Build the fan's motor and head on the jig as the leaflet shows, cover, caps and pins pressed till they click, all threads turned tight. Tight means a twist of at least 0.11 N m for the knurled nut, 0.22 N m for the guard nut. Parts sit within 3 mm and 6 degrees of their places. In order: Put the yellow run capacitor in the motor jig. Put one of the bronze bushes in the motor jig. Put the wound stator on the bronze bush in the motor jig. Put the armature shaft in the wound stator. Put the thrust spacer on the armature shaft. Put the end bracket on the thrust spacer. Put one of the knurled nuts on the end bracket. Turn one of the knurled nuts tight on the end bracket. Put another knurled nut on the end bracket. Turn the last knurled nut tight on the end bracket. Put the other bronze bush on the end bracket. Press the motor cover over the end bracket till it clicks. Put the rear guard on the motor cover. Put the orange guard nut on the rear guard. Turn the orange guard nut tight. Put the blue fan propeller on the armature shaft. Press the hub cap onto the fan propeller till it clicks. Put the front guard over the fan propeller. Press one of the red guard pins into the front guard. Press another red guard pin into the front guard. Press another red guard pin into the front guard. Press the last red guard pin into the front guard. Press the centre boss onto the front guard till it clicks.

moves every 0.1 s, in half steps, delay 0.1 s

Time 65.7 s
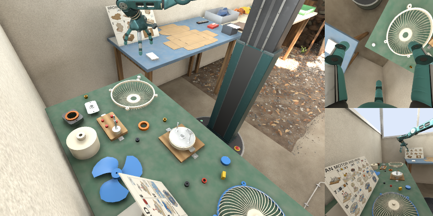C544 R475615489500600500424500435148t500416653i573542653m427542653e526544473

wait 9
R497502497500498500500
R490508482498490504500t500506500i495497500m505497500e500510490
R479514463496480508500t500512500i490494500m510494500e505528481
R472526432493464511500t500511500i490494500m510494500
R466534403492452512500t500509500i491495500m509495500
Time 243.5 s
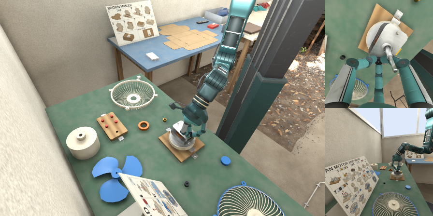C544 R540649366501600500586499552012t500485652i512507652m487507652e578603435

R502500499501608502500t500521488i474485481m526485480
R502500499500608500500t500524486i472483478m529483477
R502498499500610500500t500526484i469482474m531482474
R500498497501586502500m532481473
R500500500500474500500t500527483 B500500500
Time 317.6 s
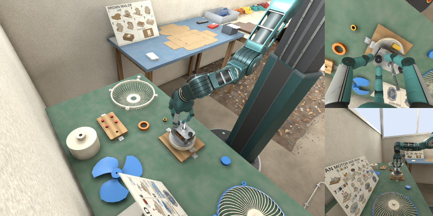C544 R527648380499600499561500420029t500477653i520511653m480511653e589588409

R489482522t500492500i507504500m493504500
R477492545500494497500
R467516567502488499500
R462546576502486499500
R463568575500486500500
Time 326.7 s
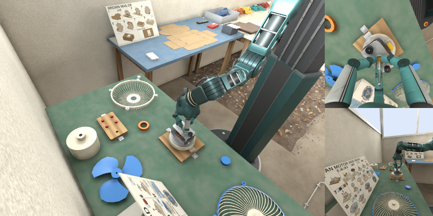C544 R533648374500600500588500452012t500487652i513507652m487508652e596592411

Ri488496494m513491492
Rt499509495i488496494m513491492
Rt499509495i488496494m513491492
Ri488495494m513491492
Rt499509496i488496494m513491493
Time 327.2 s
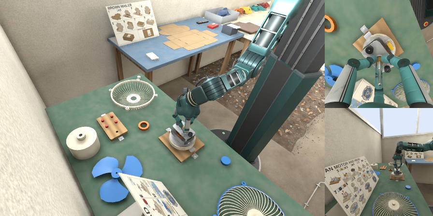C544 R533648374500600500588500452012t500487652i513507652m487508652e596592411

Rt499509496i488496494m513491493
R500502500t499509496i488496494m513491493
R502504499498502501500t499509496i488496495m513491493
Ri488496494m513491492
Ri488496494m513491492
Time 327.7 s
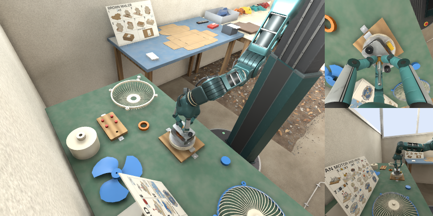C544 R533648374499600500587500451012t500487652i513507652m487508652e596592411

Rt499509495i488496494m513491492
Rt499509496i488496495m513491493
Rt499509496i488496495m513491493
R500500500t499509496i488496495m513491493
R500496500t499509495i488496494m513491492
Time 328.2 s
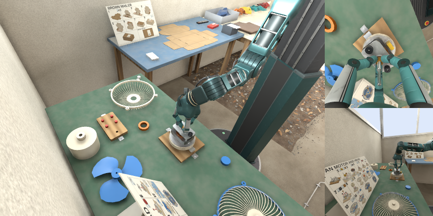C544 R533648374499600500587500451012t500487652i513507652m487508652e596592411

R499496498t499509495i488496494m513491492
Rt499509495i488496494m513491492
R500498497t499509496i488496494m513491492
Rt499509496i488496494m513491492
Rt499509496i488496494m513491492
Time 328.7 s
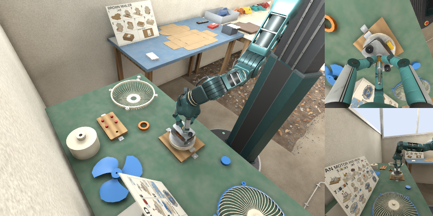C544 R533647373500600500587500451012t500487652i513507652m487508652e596592411

Rt499509496i488496494m513491492
Ri488496494m513491492
Ri488496494m513491492
Ri488496494m513491492
R500504500t499509495i488496494m513491492
R500506500t499509495i488496494m513491492
